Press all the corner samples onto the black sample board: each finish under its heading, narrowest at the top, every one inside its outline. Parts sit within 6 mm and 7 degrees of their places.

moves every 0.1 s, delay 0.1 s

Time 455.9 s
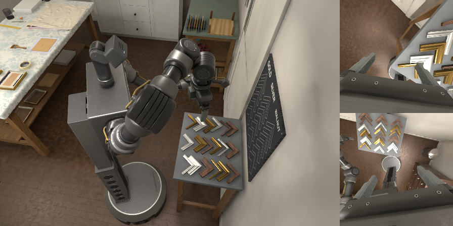C552 R528673391500600500525500403110e488609339 L552807519500600500525500403110e478766502

hold
B500500497
B500500488
B500500476
R500500498 L500500498 B501500464
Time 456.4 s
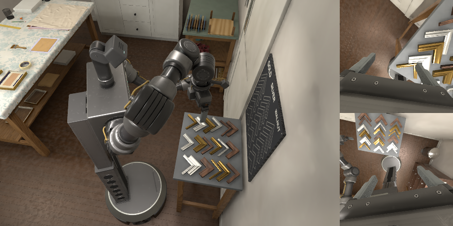C552 R527673389500600500522500403110e487609338 L554807516500600500522500403110e479766501

B501500454
R500500497 L501499497 B501500445
R499500498 B501500437
L500499499 B501500431
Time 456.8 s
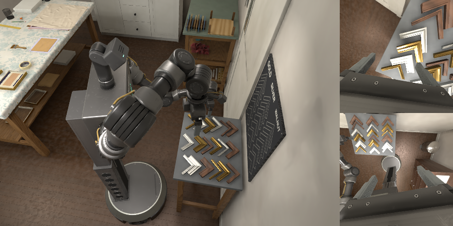C552 R521673373500600500508500400110e475609330 L567807495500600500508500400110e489766492

B501500426
B502500423
B502500423
R500500499 B501500423
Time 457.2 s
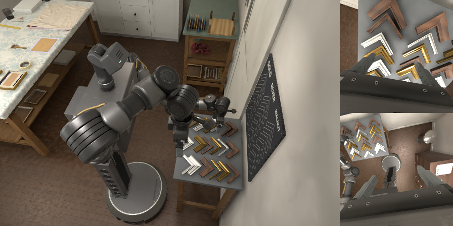C552 R507673351500600500485500401110e454609320 L579807459500600500485500401110e503765474

L500500500 B501500426
B501500430
B501500437
B501500445
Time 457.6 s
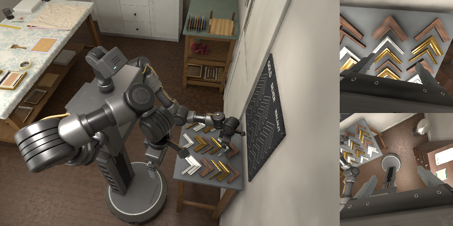C552 R489673333500600500464500407110e430609314 L584807423500600500464500407110e513765454

R501500502 B501500454
B501500464
L501500502 B501500475
R501499502 B500500487
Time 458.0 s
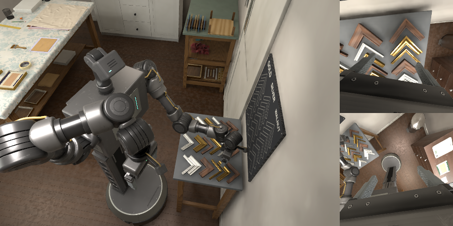C552 R477673324500600500452500412110e414609314 L583807401500600500452500412110e517765440

L500500503
R501499502
hold
hold
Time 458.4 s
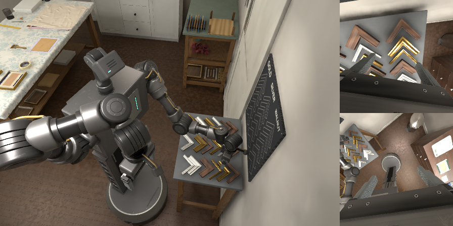C552 R476672324500600500451500413110e412609314 L582807400500600500451500413110e517766438

hold
L500500499
hold
hold
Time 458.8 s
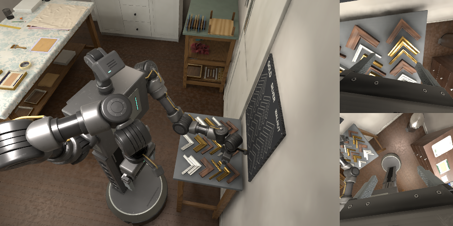C552 R477673324500600500451500413110e412609314 L582807400500600500451500413110e517766438

hold
R500502501 L500502500
R500509500e500509500 L500509500e500509500
R500517499e500518501 L500517500e500518500
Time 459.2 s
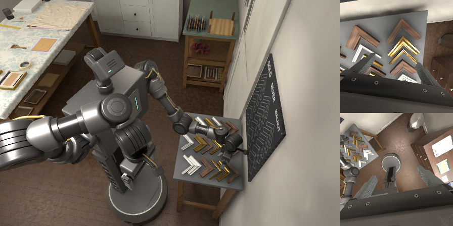C552 R477673324500600500451500413110e412609314 L582808400500600500451500413110e517766438

R500523499e500523501 L500523500e500523500
R500522500e500522500 L500522500e500522500
R500518501e500519501 L500518500e500520499
R500510501e500512502 L500510500e500512499
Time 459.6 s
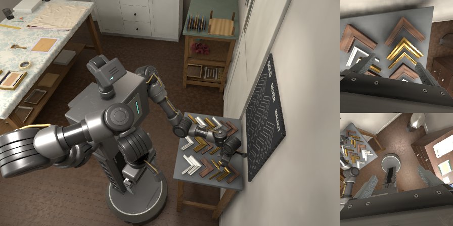C552 R477682324500600500451500413110e412617314 L582817400500600500451500413110e517774438

hold
hold
hold
hold
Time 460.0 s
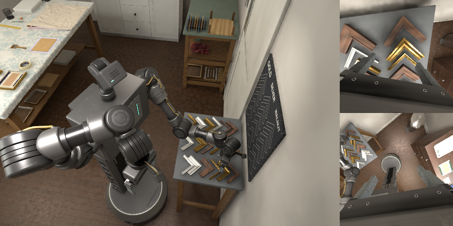C552 R477684324500600500451500413110e412620314 L582818400500600500451500413110e517777438

hold
L501502491503505494488
L503503480505511487475
R499500500 L504504470506515480500
L506504464505517475480
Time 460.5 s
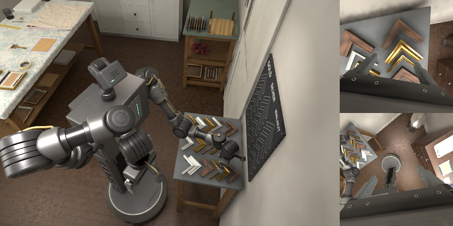C552 R477684324500600500451500413110e412620314 L583819396509600504445508417094e518777439

L506504462501518473500
L507502465497518474488
L509500471491517477500
L510498477486516480488
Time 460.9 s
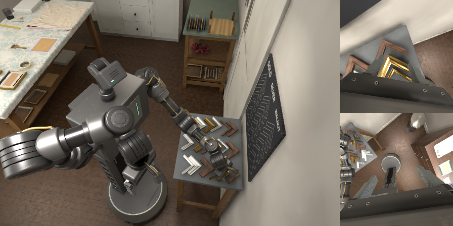C552 R476684324500600500451500413110e412620314 L585820381545589501434533433061e524776448

L508496487482515486500
L505493497480514494487
L498493509480512504500
L489496520483510513488
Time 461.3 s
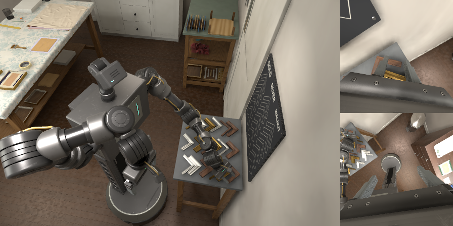C552 R477684324500600500451500413110e412620314 L589819375559576471428533440036e529775464

L478503531491507520500e484513518
L469509539500505523500e492506506
L466515547509503523500e504497499
L468518551516502521500e521483503
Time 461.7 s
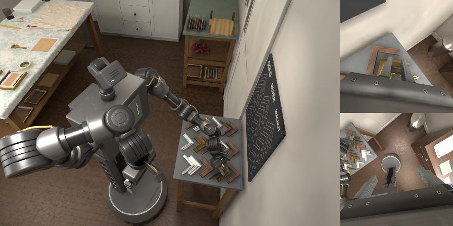C552 R476684324500600500451500413110e412620314 L580820387536582455417506445024e523780472

L477515548519501515500e539467514
L487511540517500509500e544458519
L495507527511500505500e531468514
L499502513505500503500
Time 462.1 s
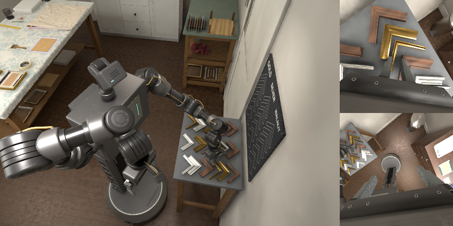C552 R477684324500600500451500413110e412620314 L570826405516595474415500447024e535770478

hold
hold
L500500499
hold
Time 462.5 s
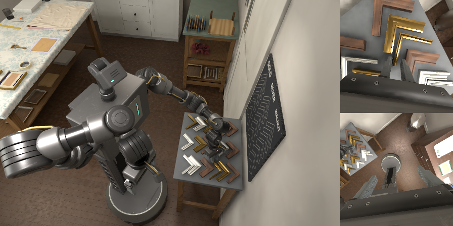C552 R476684324500600500451500413110e412620314 L569827408514597478415500447024e538766479

hold
L500506500e501499502
L500514500e501498504
L501515500e501497504
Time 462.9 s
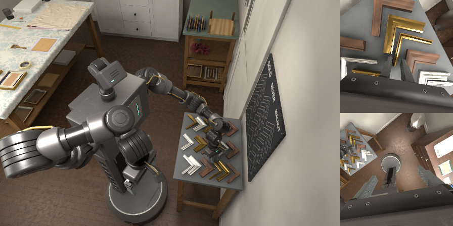C552 R477684324500600500451500413110e412620314 L569828408513597478415500447024e538766479

L501511500500499499476e501497503
L500506500e501498502
L500502500500500500500
L500500500
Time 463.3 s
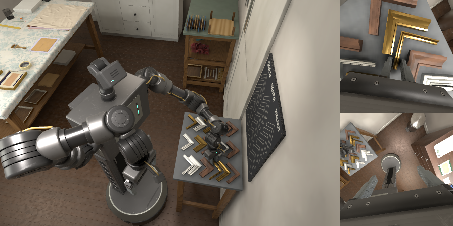C552 R477684324500600500451500413110e412620314 L570833408514597479416501446022e539765480

hold
hold
L500499500
L500488500e507492502
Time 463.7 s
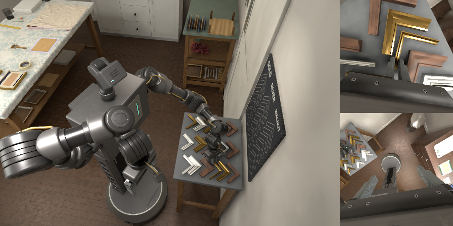C552 R477684324500600500451500413110e412620314 L570833408514597478416500446011e539765480

L501474500500500499500e516480504
L506468510497499493500e515477523
L513471522494499486500e503484545
L520471536492499481500
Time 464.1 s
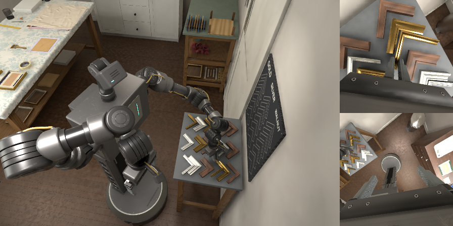C552 R477684324500600500451500413110e412620314 L572823411521595476416505445011e543759484

L525467546491498479500e481490570
L528463551492498479500e477485572
L528459550493498480500
L528455548494498480500
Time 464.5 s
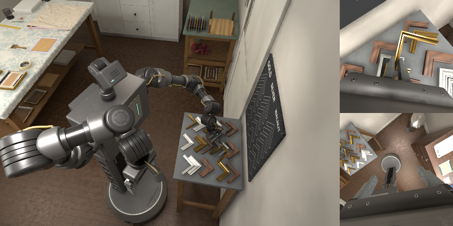C552 R477684325500600500451500413110e412620314 L582809429547582467421522442011e537754511

L527453545495498480500
L526450544496498480500
L525448543496498480500
L524446541496498480500
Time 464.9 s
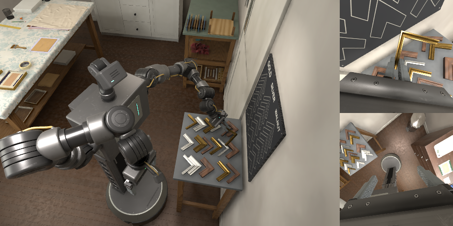C552 R477684324500600500451500413110e412620314 L593787450570561464433540438011e526736539

L523444539497498481500
L522442537497498481500
L521440535497498481500
L520439533497498480500
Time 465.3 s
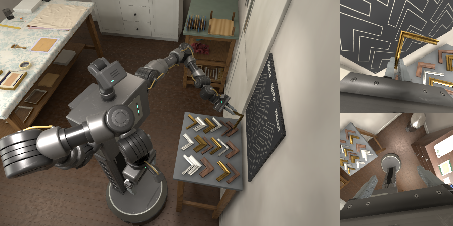C552 R477684324500600500451500413110e412620314 L601767464583542463445552435011e521721547

L520438532498499480500
L520437531498499480500
L520437529498498479500
L520436527498498478500
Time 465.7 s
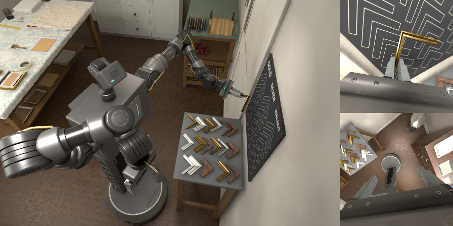C552 R476684324500600500451500413110e412620314 L609741476592517464461563432011e519699551

L520435525498499477500
L519446520499499478500
L516463512499499482500
L511481506499499489500
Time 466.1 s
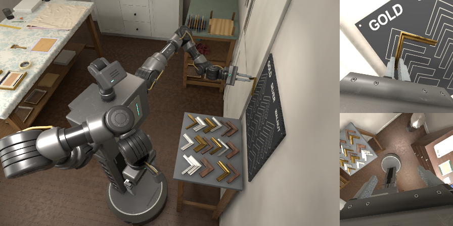C552 R476684324500600500451500413110e412620314 L616718485593488465483570431011e518692551

L506493503499500495500
hold
L499500499
hold
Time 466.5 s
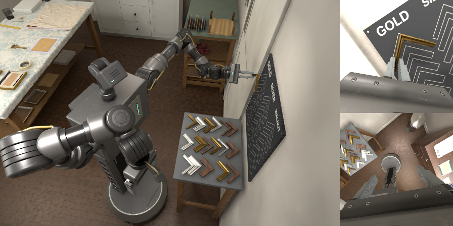C552 R477684324500600500451500413110e412620314 L619715486592481465488570430011e518697551

L502499498500501500509
L511497495500503499500
L518496493500504498500
L519498494
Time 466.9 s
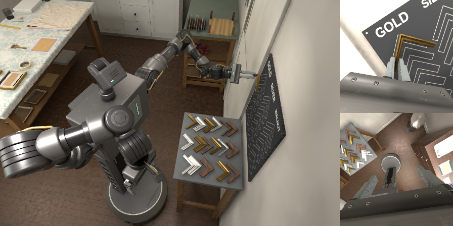C552 R476684324500600500451500413110e412620314 L621713485591480463487570430011e519699551

L517499496
L513499497500501500500
L509499498
L505499499
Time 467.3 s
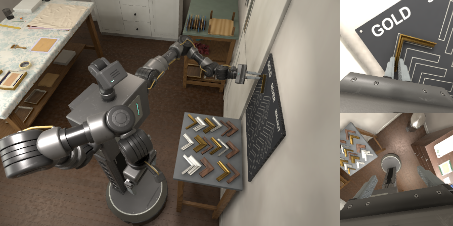C552 R477684324500600500451500413110e412620314 L628713483590479461486570431012e520708550

hold
L502500500500500500509
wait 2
L501500500
hold
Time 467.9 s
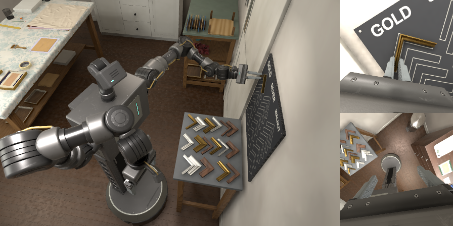C552 R476684324500600500451500413110e412620314 L629713483589479460486571431012e521709550

hold
hold
L501500500500499500510
L501500500500499500508
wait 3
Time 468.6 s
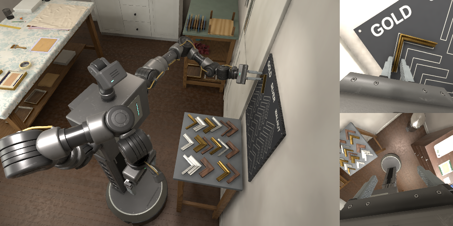C552 R477684324500600500451500413110e412620314 L629713483590479461486571431020e521710549

hold
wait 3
L486500502
L473503503499501501500
L472519497499502506500
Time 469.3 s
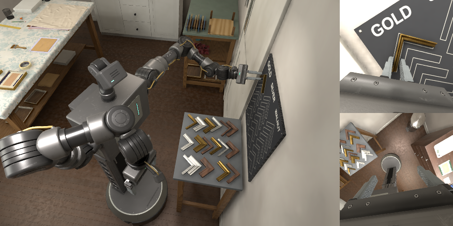C552 R477684324500600500451500413110e412620314 L627713483590479461486571430020e520707550

L479537488498503512500
L487555478498505519500
L492566473498507525500
L493571471500508528500
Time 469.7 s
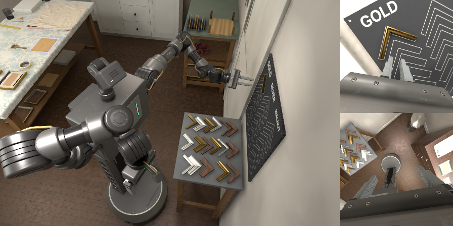C552 R476684324500600500451500413110e412620314 L618726479590492458473566430020e519703551

L490570471501507528500
L487569471503507528500
L484568470504507528500
L482568471506506528500
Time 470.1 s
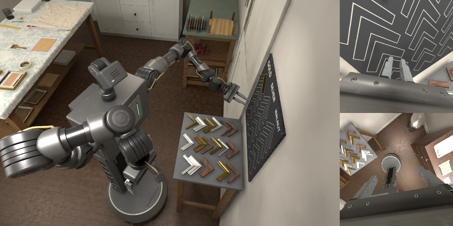C552 R477684324500600500451500413110e412620314 L614756467582527449443549434020e521714549

L480569471508505528500e516538478
L477568473511503528500e521536471
L474566474512502528500
L471564477514500527500
